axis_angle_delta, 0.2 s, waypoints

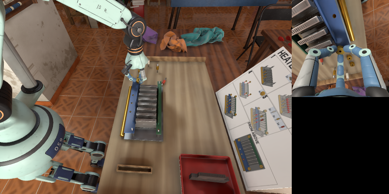R 411 248 93, 1 0 -100, -60 80 -1, 19, tips 0 -18 146, 16 9 145, -14 9 146. Base. Camera 488 -250 566, -6 63 -77, 100 5 -3

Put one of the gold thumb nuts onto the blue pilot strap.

position: 0.1 0.0 0.0; rotation: 0.01 0.00 -1.00 51.1; gripper: 0.5; thumb: 0.0 0.9 -0.4; index: -0.9 -0.5 -0.4; middle: 0.9 -0.7 -0.5
base: 0.0 0.0 0.0
